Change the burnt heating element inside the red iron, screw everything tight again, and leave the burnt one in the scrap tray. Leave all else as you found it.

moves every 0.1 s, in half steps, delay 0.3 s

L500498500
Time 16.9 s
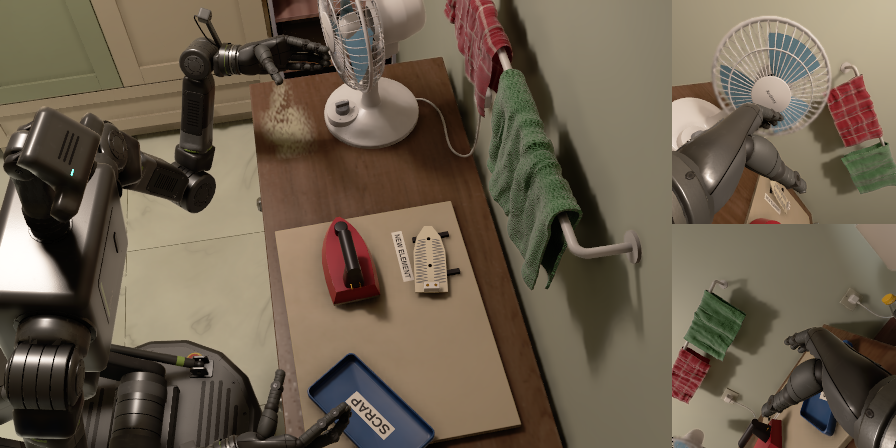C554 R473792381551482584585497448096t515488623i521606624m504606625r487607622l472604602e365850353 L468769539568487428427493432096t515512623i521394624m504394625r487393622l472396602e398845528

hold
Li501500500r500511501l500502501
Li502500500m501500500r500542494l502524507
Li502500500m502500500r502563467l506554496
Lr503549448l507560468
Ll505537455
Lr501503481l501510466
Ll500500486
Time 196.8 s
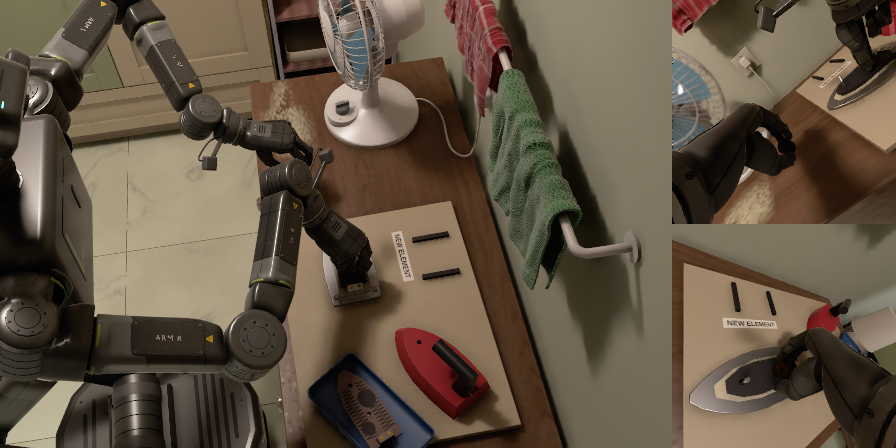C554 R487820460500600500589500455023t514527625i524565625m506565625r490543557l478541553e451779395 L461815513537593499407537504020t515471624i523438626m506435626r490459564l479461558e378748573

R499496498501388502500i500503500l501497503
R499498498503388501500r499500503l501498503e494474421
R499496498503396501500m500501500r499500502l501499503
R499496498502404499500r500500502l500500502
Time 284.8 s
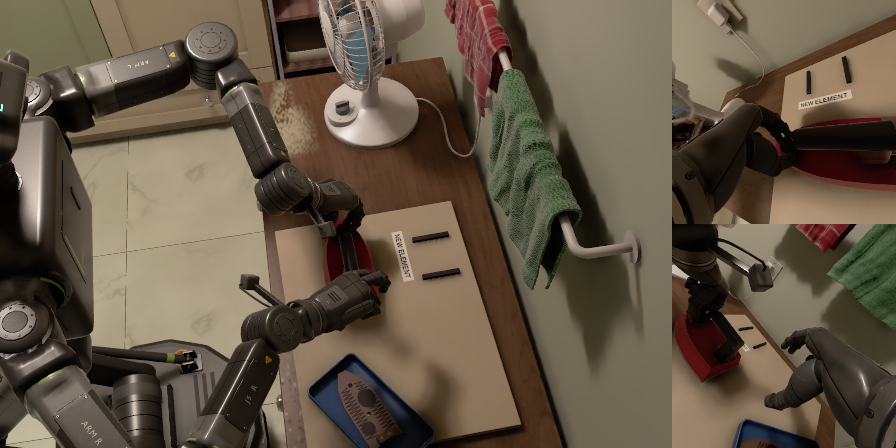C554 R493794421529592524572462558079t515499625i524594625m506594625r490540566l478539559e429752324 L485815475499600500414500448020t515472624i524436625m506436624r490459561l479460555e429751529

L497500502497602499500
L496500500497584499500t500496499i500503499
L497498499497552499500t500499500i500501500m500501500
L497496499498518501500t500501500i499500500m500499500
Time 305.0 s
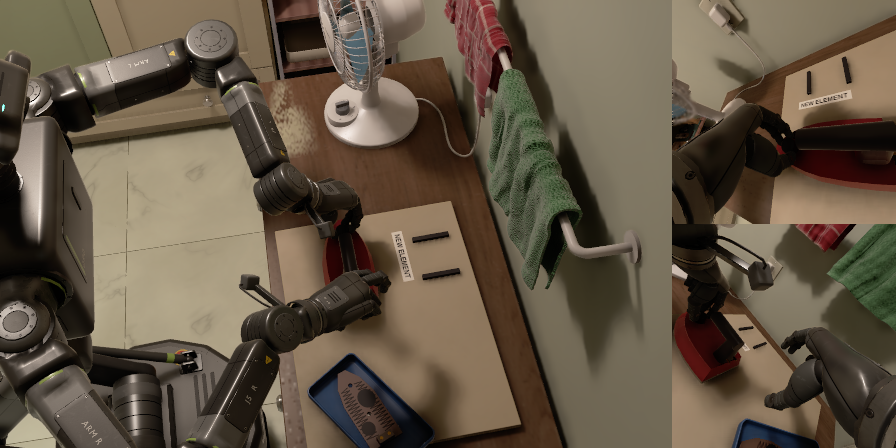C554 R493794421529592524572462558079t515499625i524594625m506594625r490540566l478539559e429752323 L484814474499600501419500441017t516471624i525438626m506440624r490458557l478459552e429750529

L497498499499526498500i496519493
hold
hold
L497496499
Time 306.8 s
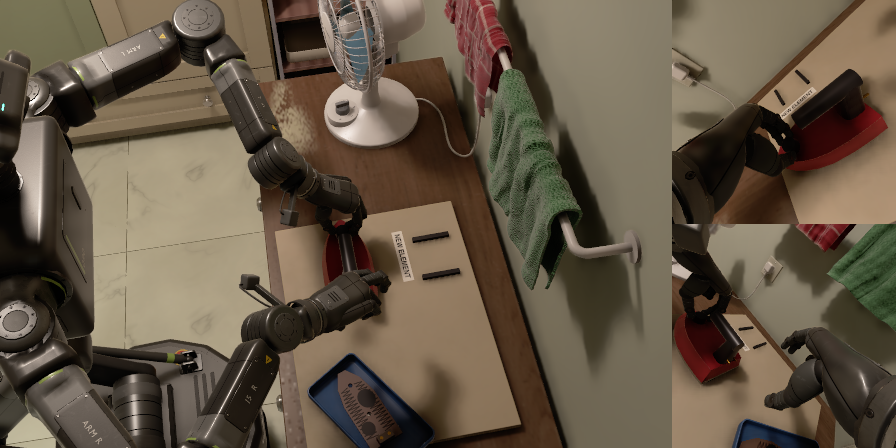C554 R493794421529592524572462558079t515499625i524594625m506594625r490540566l478539559e429752323 L484814474500600501400500494016t516470624i525437626m506441624r489457556l478458551e423747541

L498494501499528498500t507475490i496524491m499507498e491490512
Lt507489497i499509498m499506499
L498498501500502500500t507487495i500504500m499509497
Lt504510505i503489504m501497502r501503510l501503509
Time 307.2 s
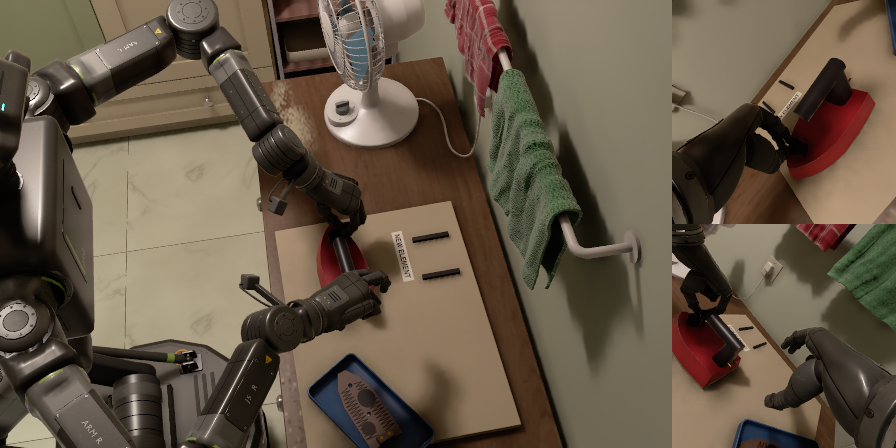C554 R493794421529592524572462558079t515499625i524594625m506594625r490540566l478539559e429752323 L484814474500600500403500522000t511456619i521451621m506446622r489457556l478458551e419747545

Lt503505504m501500502
L497500502t502504504m501501502
Lt501499502m500503501
Lt501498501m500503500
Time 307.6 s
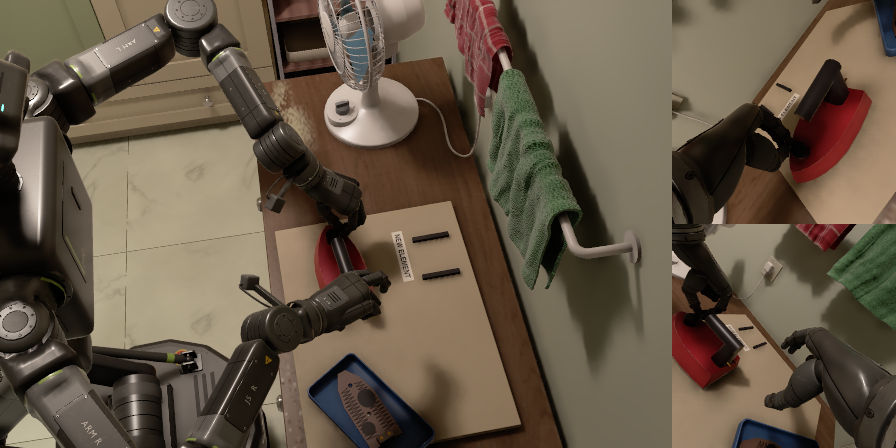C554 R493794421529592524572462558079t515499625i524594625m506594625r490540566l478539559e429752323 L484814474500600500403500525000t513459622i523447624m506446624r490460561l479461556e419746546

L498498501t502496499i499502500m499503499
L498492501t503483493i498510497m499509495r500499498l500499498
L498482501t505472486i497515494m498514492r500500498l501500498
L497474499t504480490i499509496m499510494
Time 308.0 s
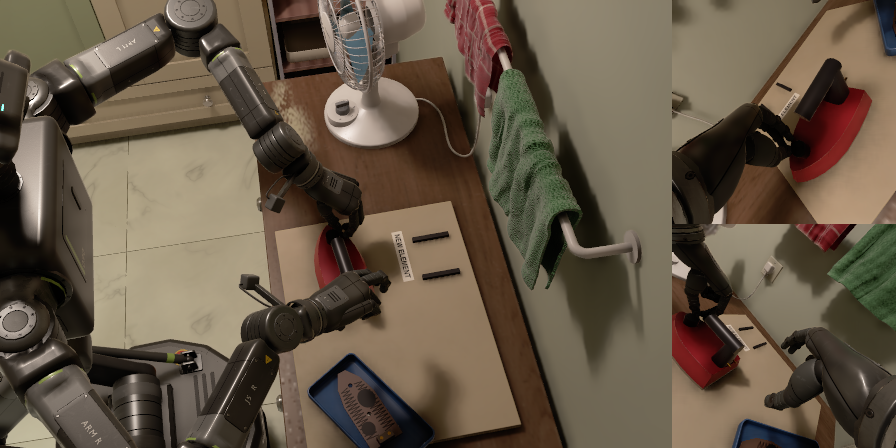C554 R493794421529592524572462558079t515499625i524594625m506594625r490540566l478539559e429752323 L484814474500600500403500525000t514459624i524441625m507448626r490460566l479461560e419746546

L496474500500498500500t501500498i500495500m499497498
L495480498500490500500t499520502i502483502m499483501r500500502l500500501
L495488498500476500500t499526502i501481502m500478501
L492494498500466500500
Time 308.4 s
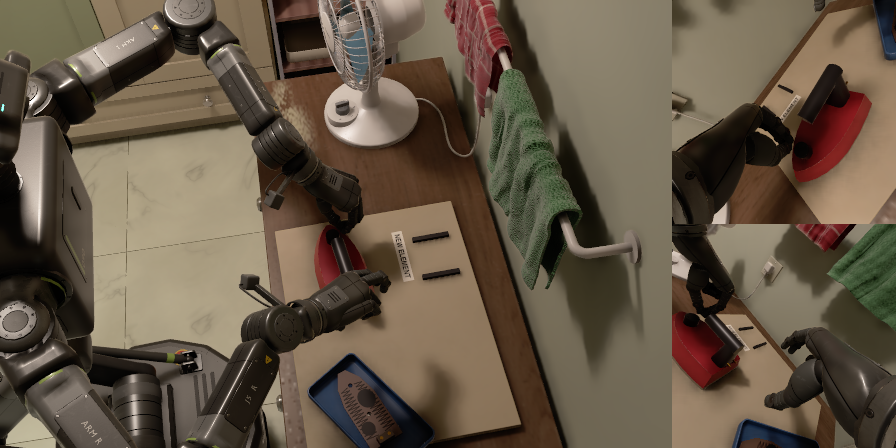C554 R493794421529592524572462558079t515499625i524594625m506594625r490540566l478539559e429752323 L484811474500600500403500524000t516454622i523446624m507449625r491460564l479461558e419744546

L491498496500464500500m499492500l500500501
L491498496499464498500e517498477
L490498494500464500500t500501501i499500500m500501500
L489498497500462500500m500501500
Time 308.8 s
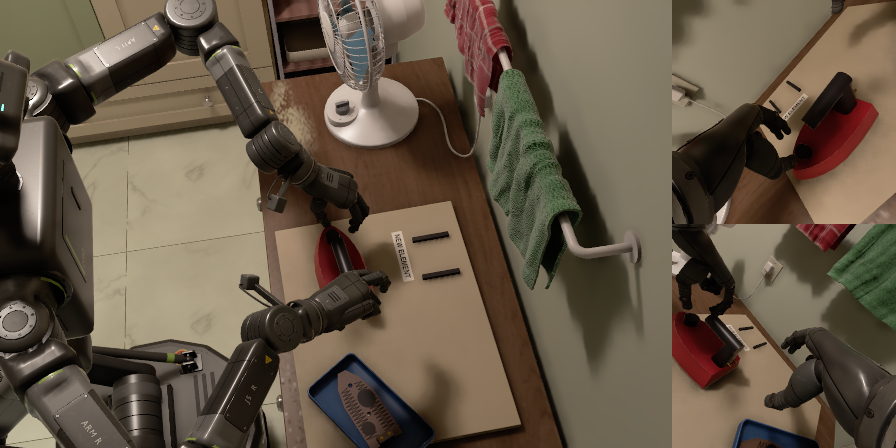C554 R493794421529592524572462558079t515499625i524594625m506594625r490540566l478539559e429752323 L483809474500600500400500508035t515478624i524427626m507427625r491460566l479461559e420744544

L489498497500462500500
L489500497500462500500t500499500
L491498496500464500500
L491498496500464500500
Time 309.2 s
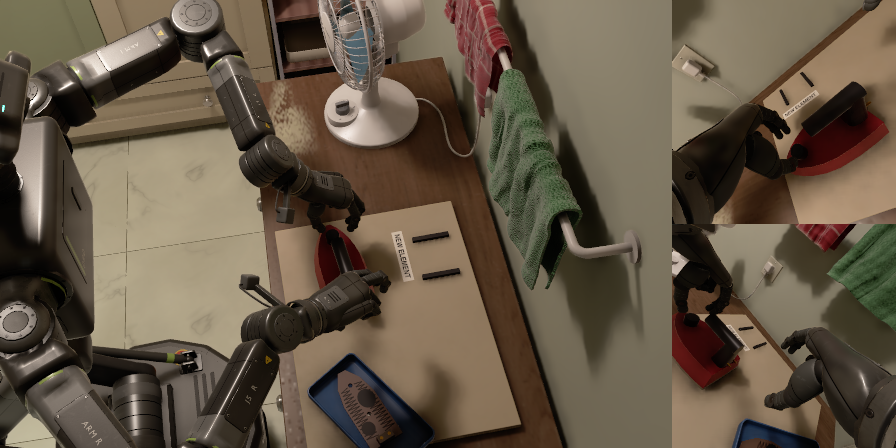C554 R493794421529592524572462558079t515499625i524594625m506594625r490540566l478539559e429752323 L482809473500600500402500482038t515480625i524427626m506427625r491460566l479461560e423744540

L489498497500464500500e519500464
L492500498500472500500
L496498500502486499500
hold
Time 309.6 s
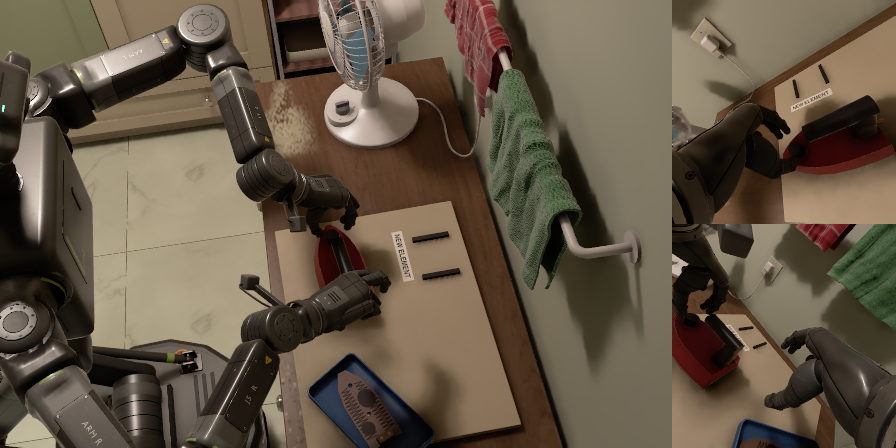C554 R493794421529592524572462558079t515499625i524594625m506594625r490540566l478539559e429752323 L480809472500600500409500458037t515479625i523427626m506427625r491460566l479461560e427745535

hold
hold
hold
hold
hold
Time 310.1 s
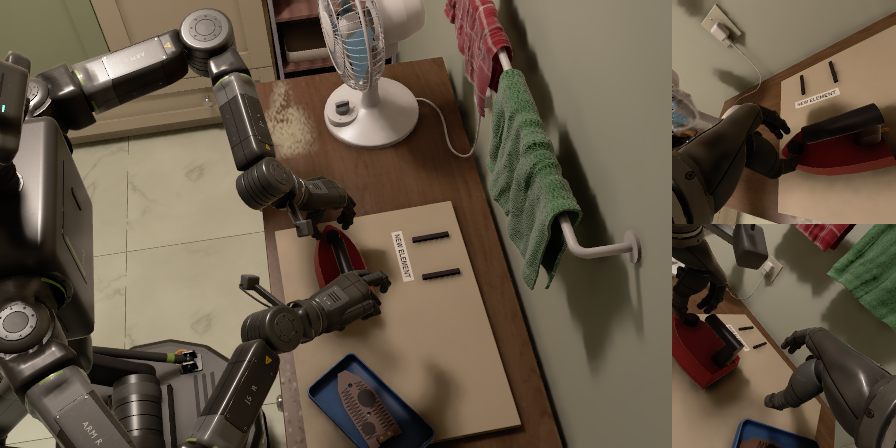C554 R493794421529592524572462558079t515499625i524594625m506594625r490540566l478539559e429752323 L479809471500600500414501449037t515479625i523427626m506427625r491460566l479461560e428745531

L499502503
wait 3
L499508498
L499520498t500496500i500504500m500503500
L499526498t500494500i500507500m500505500
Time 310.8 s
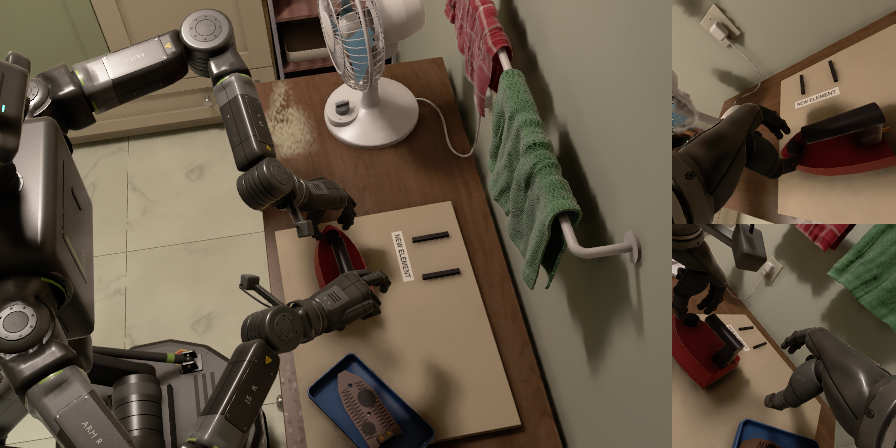C554 R493794421529592524572462558079t515499625i524594625m506594625r490540566l478539559e429752323 L480810472500600500414500449037t515479625i523427626m506427625r491460566l479461560e428745531

L498520501m500505500
L498510501t500495500i500507500m500505500
L497502502t500495500i500507500m500505500
Lt500498500i500507500m500505500
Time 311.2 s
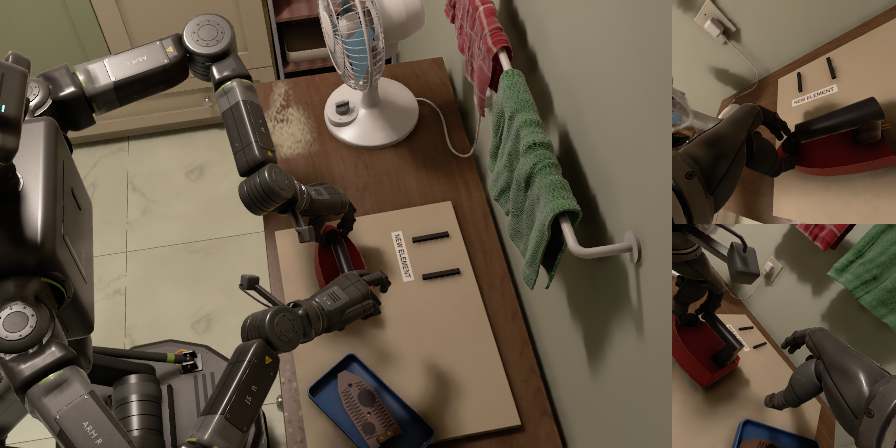C554 R493794421529592524572462558079t515499625i524594625m506594625r490540566l478539559e429752323 L480814471500600500414500449028t515475625i523432626m506431625r491460566l479461560e429747530

Lt500500499i500502499m500505500
L498498501t500493498i499506498m500502499
L498498501498504501500t501480494i498511496m500507496r499499498l500499498
L497498499500522500500t503470489i498516494m499511494r500500497l501500497
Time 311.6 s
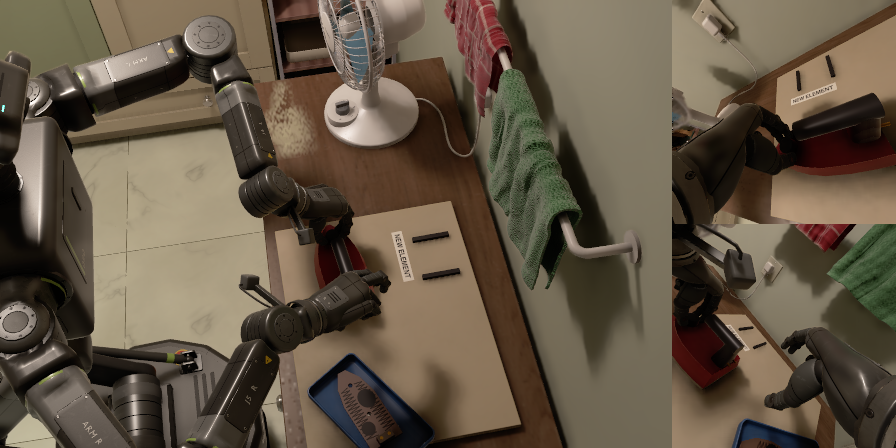C554 R493794421529592524572462558079t515499625i524594625m506594625r490540566l478539559e429752323 L480815471500600500414501449021t515473625i524437627m506436626r491460566l479461560e429748530

L497498502500540500500t503468488i497517494m499513494r500500497l501500497
L497498502500552500500i497517494r500500497l501500497e479488537
L498498501500552500500r500500497
L498498501500536500500t498470488i497519493r500500497l500500498
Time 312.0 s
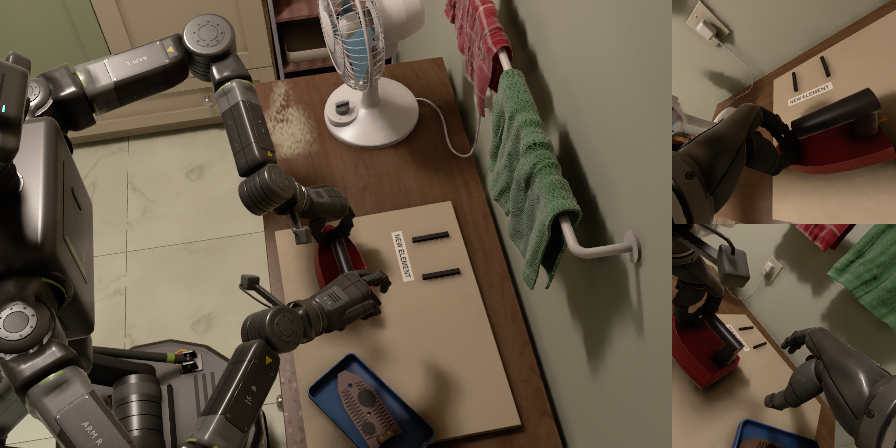C554 R493794421529592524572462558079t515499625i524594625m506594625r490540566l478539559e429752323 L480815471500600500409500458017t516470624i524438626m505438624r490460564l479461557e428748532

Lr500500497l500500498
hold
Lt495470487m501510495r500499497l500499498
hold
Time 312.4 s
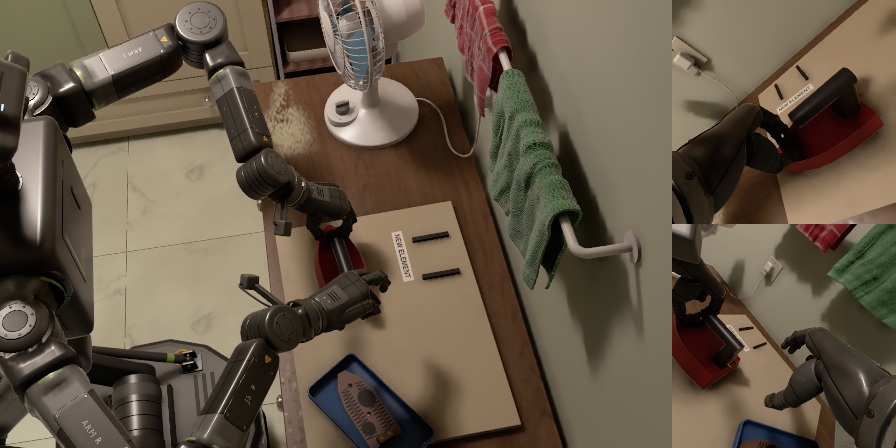C554 R493794421529592524572462558079t515499625i524594625m506594625r490540566l478539559e429752323 L480815471500600500401500485016t520470624i523437626m505439624r491460560l479461554e424747538

hold
Lt496484495i500510497m500505498
L498498497500500500500t501500500i500501500m499500500r500501501l500501501
L498498497500492500500t500501500i500499500m499499500
L499498498499482498500t500501500i499499500m500499500r500500501l500500501
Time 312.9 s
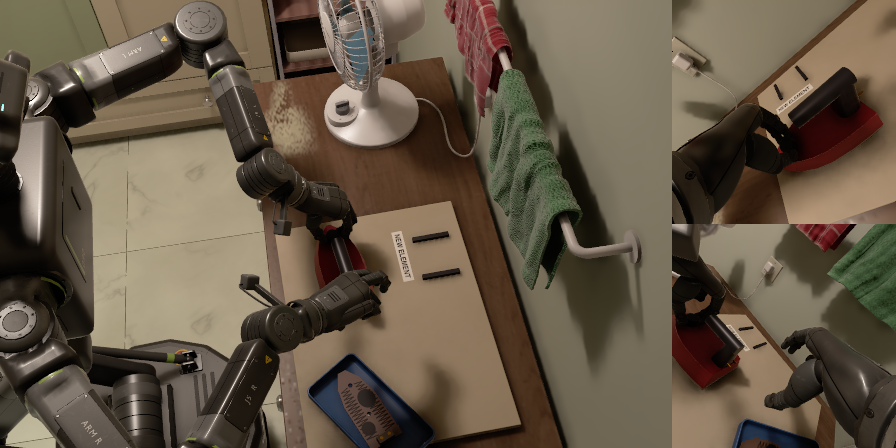C554 R493794421529592524572462558079t515499625i524594625m506594625r490540566l478539559e429752323 L480815471500600500401500485017t520470624i523437626m506439625r491459557l479460552e424747539

L497498499499474498500t500501500i499498500m500499500
L497498499500472500500t496492498i500507498m501502499r499500508l500500507
L498498501500472500500t497479494i500514496m501509497r499500505l501500504e515498473
L498498501500474500500t498479493m501510496r499499500l500499500
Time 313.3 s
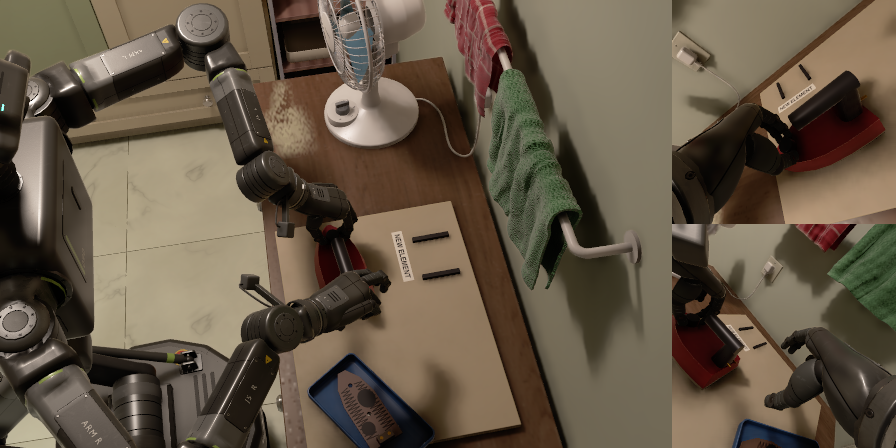C554 R493794421529592524572462558079t515499625i524594625m506594625r490540566l478539559e429752323 L480815471500600500403500477021t520472625i523435626m505437625r491460558l478460553e425747537

L497496502500484500500t500477492i498513496m500512495r500500497l501499498
Lt502473490i498514495m500514494r500500497l501500498
Lt503471488i497515494m499515493r500499497l500499498
Lr500499497l500500498
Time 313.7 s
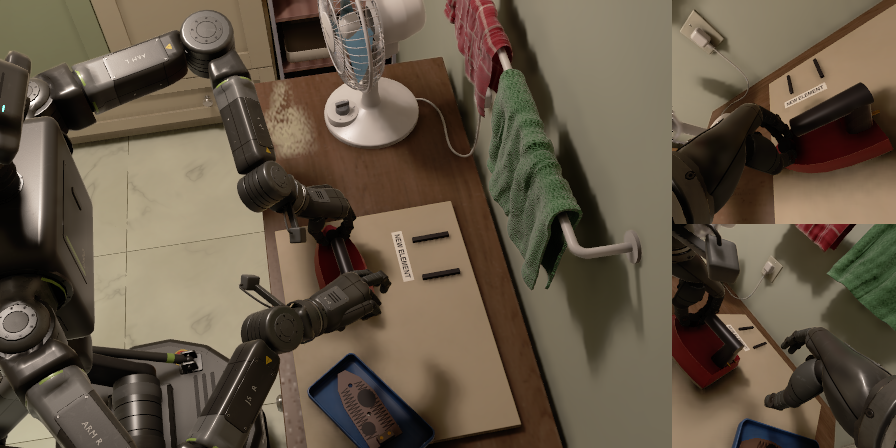C554 R493794421529592524572462558079t515499625i524594625m506594625r490540566l478539559e429752323 L480815471500600500409500460017t517469624i524438626m506436625r490459562l478460556e428747533

Lt503470487i497516494m499516493r500499497l500500498
L499496503500502500500t503468485i498517493m500517492l500499498
L499496503500514500500t504465483i497519492m500518491r500499498l500499498
L499498503500528500500t504463481i496520492m499519490
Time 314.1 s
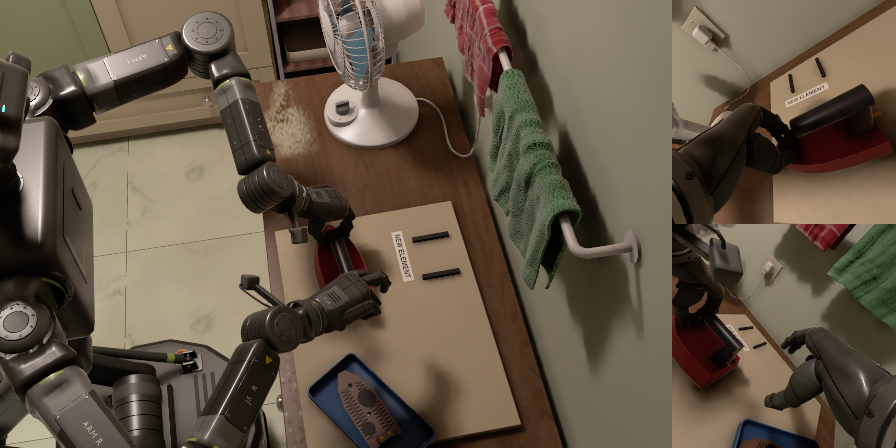C554 R493794421529592524572462557079t515499625i524594625m506594625r490540566l478539559e429752323 L480815471500600500409500459016t518468624i523438625m505437625r490459558l478459553e428747532

L498498501500536500500t504462480m499519490r500499499
L497498502500536500500i497521491
L498498501500524500500
hold
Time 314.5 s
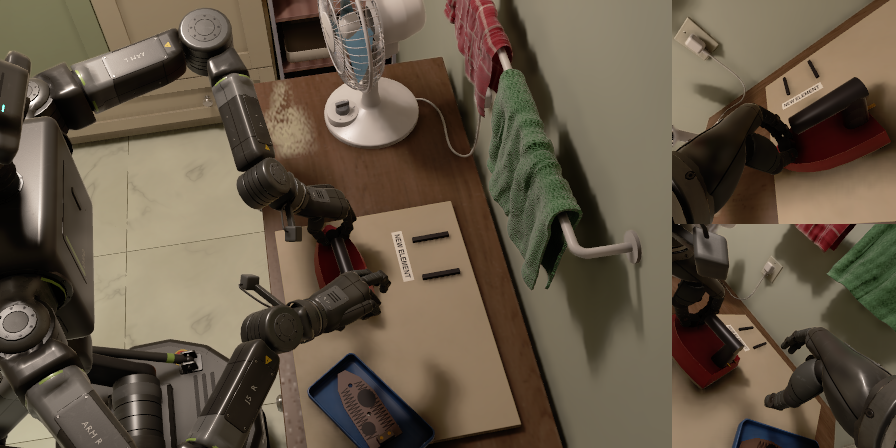C554 R493794421529592524572462558079t515499625i524594625m506594625r490540566l478539559e429752323 L480815471500600500404500470015t520468624i523438625m505438624r490458556l478458551e427747534

Lt497463481m498518491
hold
hold
hold
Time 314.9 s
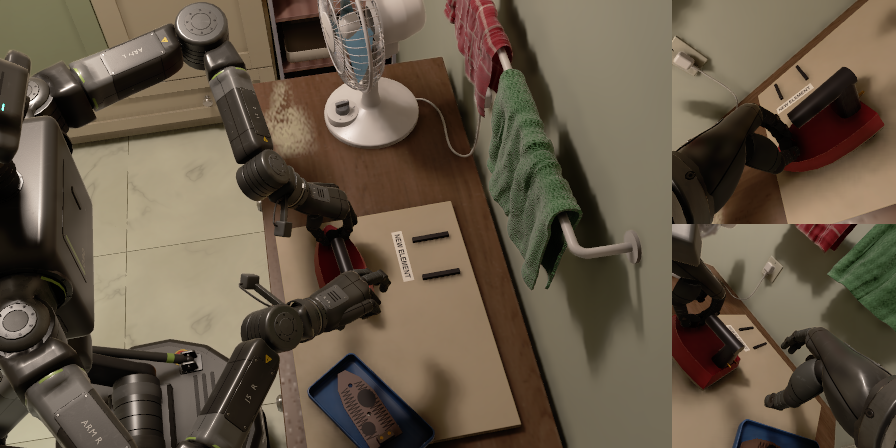C554 R493794422529593524572462558079t515499625i524594625m506594625r490540566l478539559e429752323 L480815471500600501401500484014t525468624i523438626m507439624r490458556l478458551e425747538

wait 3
L498496505
Lt498464481
hold
hold
Lt498480493i499511497m502509496
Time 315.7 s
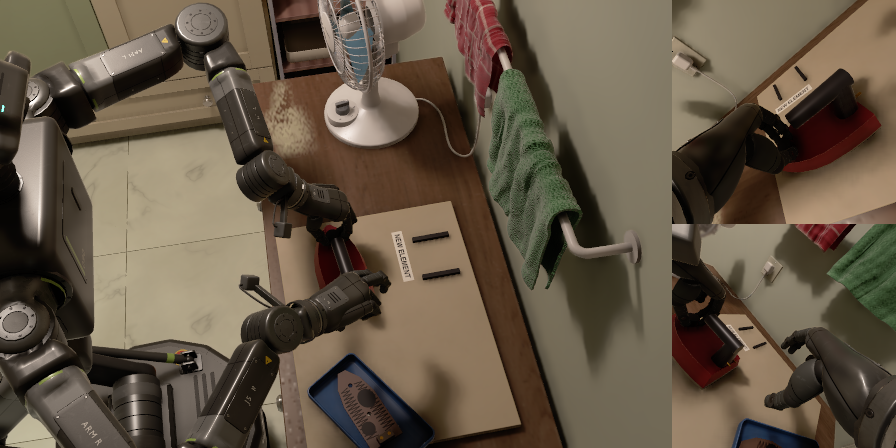C554 R493794421529592524572462557079t515499625i524594625m506594625r490540566l478539559e429752323 L480815471500600500401500484013t521467623i523439625m502439624r490458556l478458551e425747538

L498494505t501500500i500501500m500501500
Lt500501500i500499500m500499500
Lt500501500i499499500m499499500
Lt499501499i499498499m500498499
Lt499501499i499498499m500498499
Lt497508499i500492499m501491500r500500503l501502502
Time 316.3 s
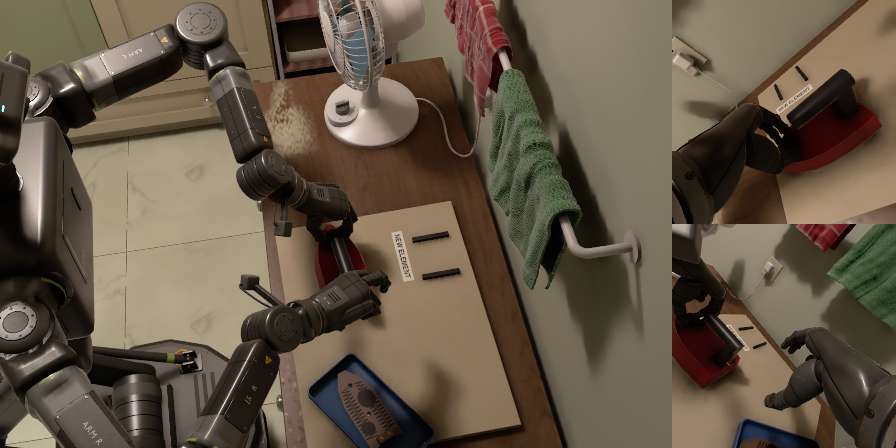C554 R493794421529592524572462558079t515499625i524594625m506594625r490540566l478539559e429752323 L480815471500600500401500484018t522470624i524437626m502437625r490458556l478458551e424747538

Lt494510500i500491500m502491501r500501504l501502503
Lt494508500i500494500m503494501r500503504l500502505
Lt496503501r500501505l500501504
L497500499t498500501
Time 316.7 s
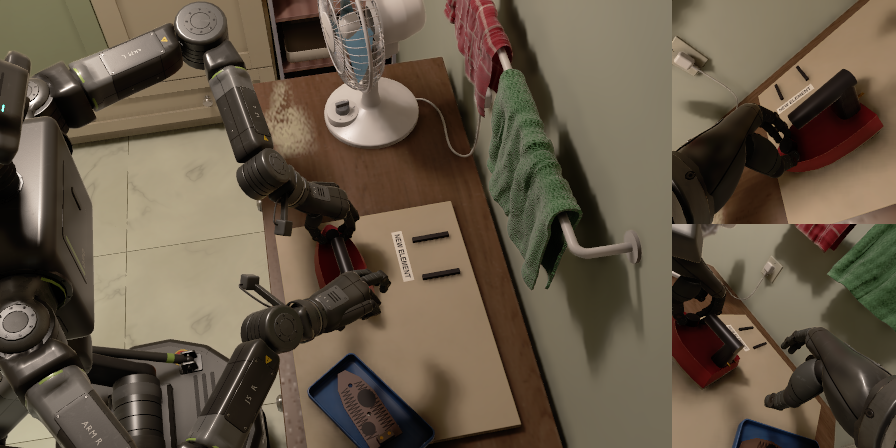C554 R493794421529592524572462558079t515499625i524594625m506594625r490540566l478539559e429752323 L480815471500600500401500484029t520475623i523431625m503431624r490458558l478460552e424747538

L496500497m501499500r500500504l501500502
Lt500499500r500500502
L497498499r500500502l500500502
hold
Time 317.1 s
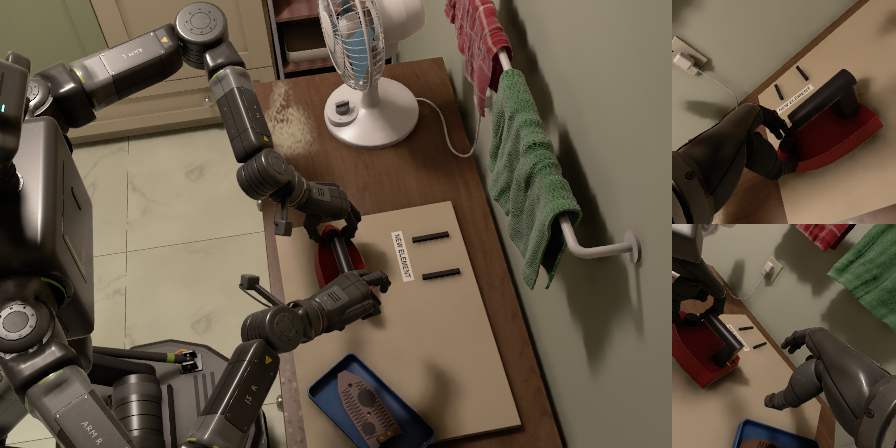C554 R493794421529592524572462558079t515499625i524594625m506594625r490540566l478539559e429752323 L480815471500600500401500484038t515480624i523427625m505428625r490459563l478461557e424747538

Lr500500501
hold
L498488501t500506500i501493500m500494500
L498474501t500512500i501488500m500488500
L492458507500498496500t500516500i500484500m500484500e493472508
L481450520501498490500t500516500i500485500m500485500
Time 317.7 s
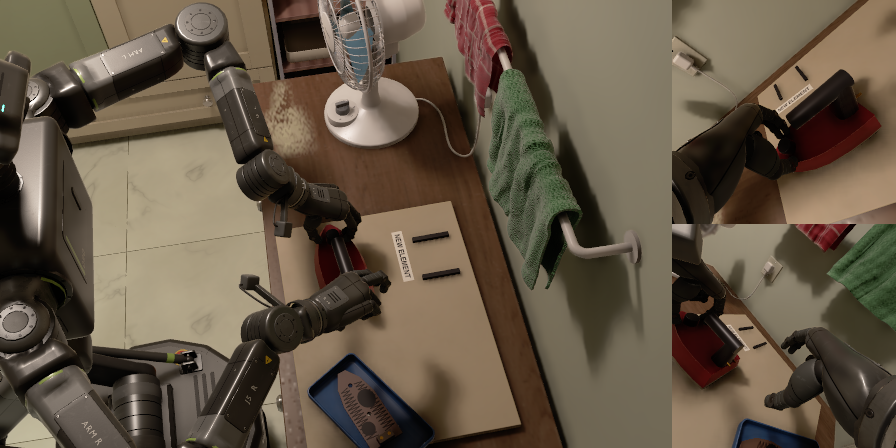C554 R493794421529592524572462558079t515499625i524594625m506594625r490540566l478539559e429752323 L480815471500600500401500484038t515480624i523427625m506427625r490460566l478461559e425747538

L468450534504496486500
L457462547505496484500
L451474552503494480500
L448482559504494479500
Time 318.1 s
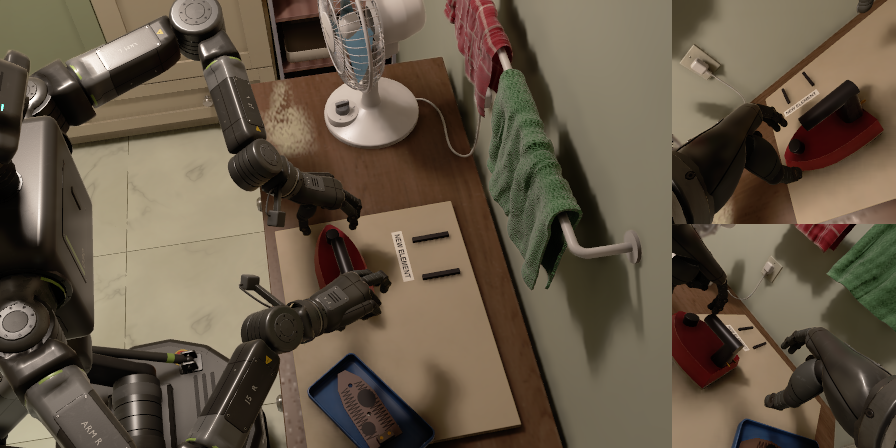C554 R493794421529592524572462558079t515499625i524594625m506594625r490540566l478539559e429752323 L478807473504600501402504483074t515498624i524408625m506408625r490459566l478461559e423743540

L448490559504494479500e456498548
L446494560505494481500
L446502560505494481500
L447506557505496481500
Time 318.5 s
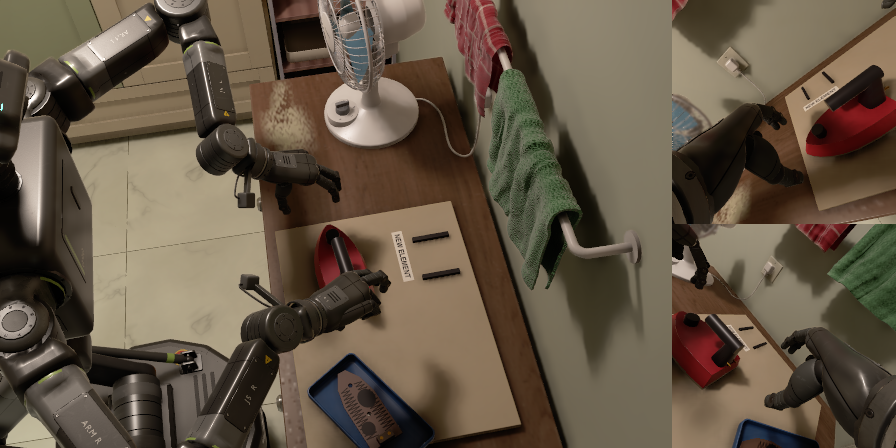C554 R493794421529592524572462558079t515499625i524594625m506594625r490540566l478539559e429752323 L469802484518598504404518479080t515501624i524406625m506406625r490460566l478461559e415741550

L452514550504496482500
L462518539503496485500
L477518524502496492500e482514513
L490510510503498496500
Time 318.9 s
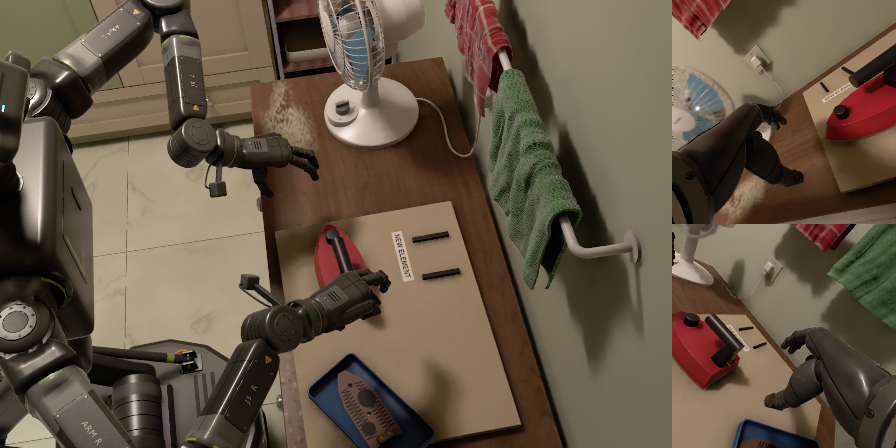C554 R493794421529592524572462558079t515499625i524594625m506594625r490540566l478539559e429752323 L459803496531595508408532477080t515501624i524406625m506406625r490460566l478461559e405743559

hold
hold
hold
hold
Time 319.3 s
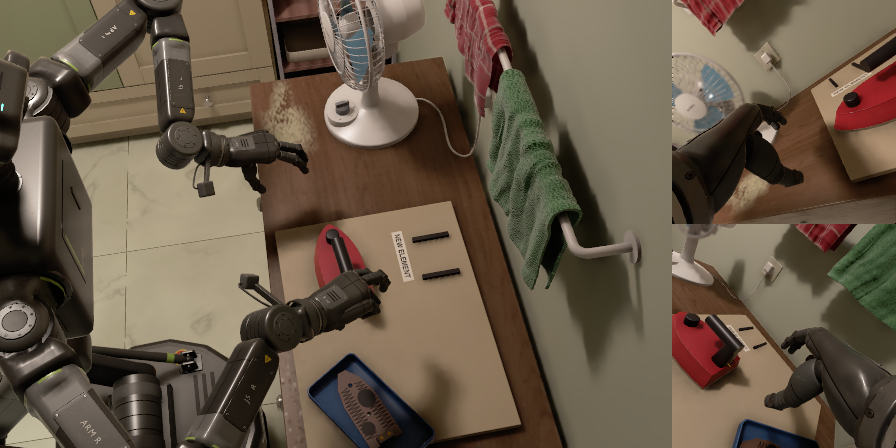C554 R492794421529592524572462558079t515499625i524594625m506594625r490540566l478539559e429752323 L456805500536593510411538475080t515501624i524406625m506406625r490460566l478461559e400747563

hold
hold
L501498502
hold
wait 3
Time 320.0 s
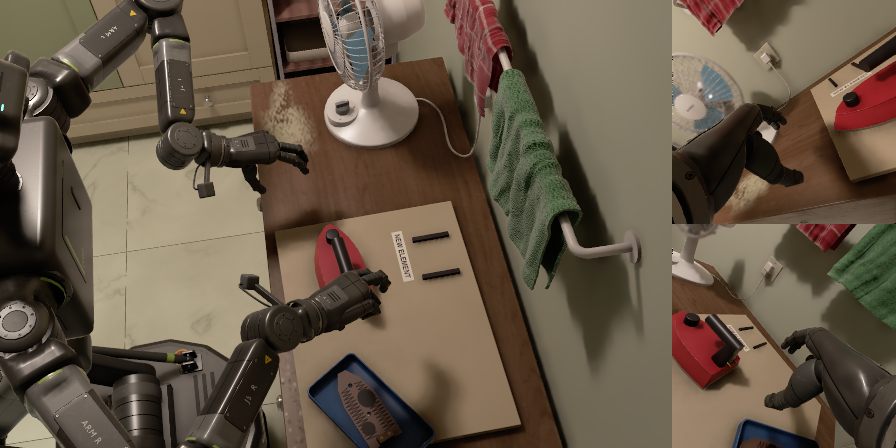C554 R493794421529592524572462558079t515499625i524594625m506594625r490540566l478539559e429752323 L456806500536593510411538475080t515501624i524406625m506406625r490460566l478461559e400747563

hold
hold
hold
hold
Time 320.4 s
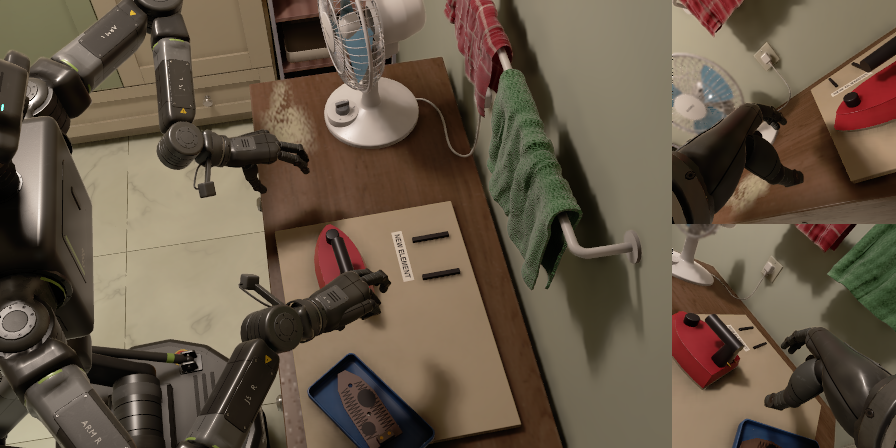C554 R493794421529592524572462558079t515499625i524594625m506594625r490540566l478539559e429752323 L456806500536593510411538475080t515501624i524406625m506406625r490460566l478461559e400747563

hold
hold
hold
hold
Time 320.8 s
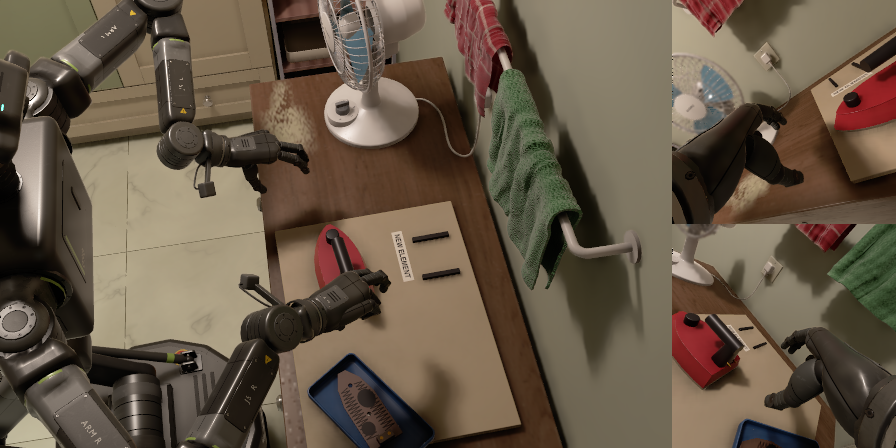C554 R493794421529592524572462558079t515499625i524594625m506594625r490540566l478539559e429752323 L456806500536593510411538475080t515501624i524406625m506406625r490460566l478461559e400747563

done
